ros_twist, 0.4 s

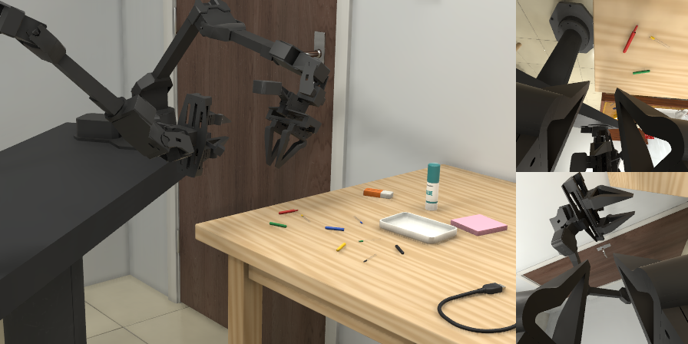R 388 28 183, 29 95 -6, -13 -2 -99, 30. L 465 125 103, -33 -42 -85, 70 -71 8, 32. Camera 861 -1506 548, -24 93 -27, 97 26 1

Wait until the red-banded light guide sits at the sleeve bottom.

right_twist: {linear: {x: 0.000, y: 0.000, z: 0.000}, angular: {x: 0.00, y: 0.00, z: 0.00}}
right_gripper: {position: 0.030}
left_twist: {linear: {x: -0.007, y: 0.005, z: 0.007}, angular: {x: 0.00, y: 0.00, z: 0.01}}
left_gripper: {position: 0.032}
